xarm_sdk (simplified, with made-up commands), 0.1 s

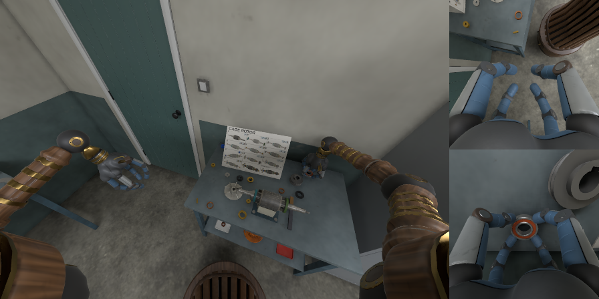R 728 -596 21, 0 0 -100, 91 42 0, 55, tips 0 -37 178, 38 0 178, 0 37 178, -37 0 178. L 495 398 284, 0 -43 -91, -81 -53 25, 48, tips 0 33 179, 33 0 179, 0 -34 179, -33 0 179. Base. Head 0 46. Camera 117 0 894, 69 0 -72, 0 -100 0
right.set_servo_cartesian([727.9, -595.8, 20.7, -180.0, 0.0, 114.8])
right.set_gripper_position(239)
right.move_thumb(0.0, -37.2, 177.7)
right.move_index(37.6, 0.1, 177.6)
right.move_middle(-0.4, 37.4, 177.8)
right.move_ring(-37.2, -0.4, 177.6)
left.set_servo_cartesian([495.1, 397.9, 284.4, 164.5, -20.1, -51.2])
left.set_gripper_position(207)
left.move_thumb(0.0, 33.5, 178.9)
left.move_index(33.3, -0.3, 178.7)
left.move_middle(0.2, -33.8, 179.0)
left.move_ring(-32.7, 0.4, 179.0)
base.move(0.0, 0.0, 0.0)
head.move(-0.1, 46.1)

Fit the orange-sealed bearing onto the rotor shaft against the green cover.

right.set_servo_cartesian([728.1, -596.0, 28.7, -180.0, 0.0, 114.8])
right.set_gripper_position(177)
right.move_thumb(0.0, -24.0, 171.7)
right.move_index(17.8, 0.1, 168.6)
right.move_middle(-0.1, 16.7, 168.9)
right.move_ring(-17.4, 0.1, 168.6)
left.set_servo_cartesian([495.1, 398.2, 284.4, 164.5, -20.1, -51.2])
left.set_gripper_position(206)
left.move_thumb(0.0, 33.2, 179.3)
left.move_index(32.8, -0.3, 179.1)
left.move_middle(0.2, -33.7, 179.0)
left.move_ring(-33.1, 0.4, 179.2)
base.move(0.1, 0.0, 0.0)
head.move(-0.2, 46.2)
